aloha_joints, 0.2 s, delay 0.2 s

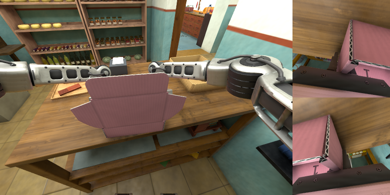R joints 88 8 -108 60 -61 97 41, 426 -62 27, -53 -7 -85, 14 -99 0, 9. L joints 90 33 -110 82 -62 90 52, 395 166 24, -52 -5 -86, 13 -99 -2, 20. Torso joints 329. Base. Head 0 43. Camera 121 0 427, 73 0 -68, 0 -100 0
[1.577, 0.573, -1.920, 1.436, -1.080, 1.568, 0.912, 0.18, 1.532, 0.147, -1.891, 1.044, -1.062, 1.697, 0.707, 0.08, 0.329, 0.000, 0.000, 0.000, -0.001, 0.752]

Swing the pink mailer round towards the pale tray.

[1.546, 0.528, -1.942, 1.376, -1.083, 1.597, 0.886, 0.18, 1.520, 0.137, -1.895, 1.013, -1.057, 1.712, 0.693, 0.04, 0.328, 0.000, 0.000, 0.001, -0.003, 0.750]
